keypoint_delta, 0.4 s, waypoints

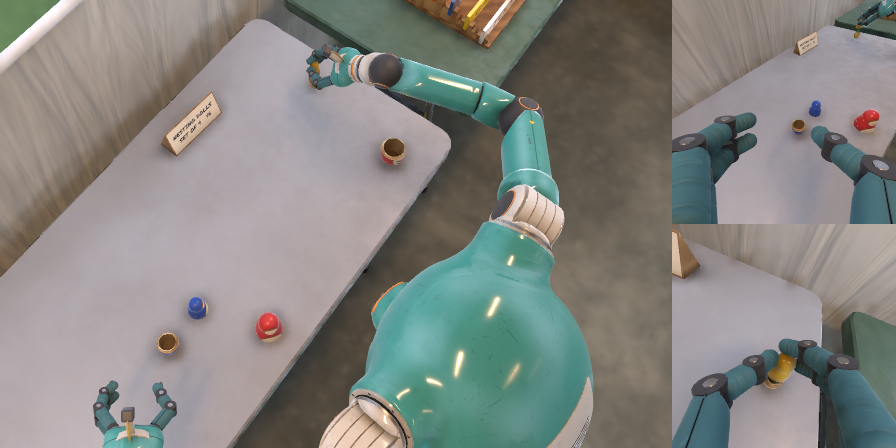R 44 1420 1030, -62 62 48, 34 -34 88, 7, tips 0 -14 144, 12 3 145, -12 17 147. L -250 1256 239, -16 55 82, 99 11 11, 54, tips 0 36 145, 12 -35 146, -12 -35 146. Base. Camera 2245, 6 91 40, 100 -7 0

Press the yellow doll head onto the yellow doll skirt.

R503518499503498505499503494t500507497i500499499m500487495 L500500500504502501495501500t500500500i500500500m500500500 B500500500
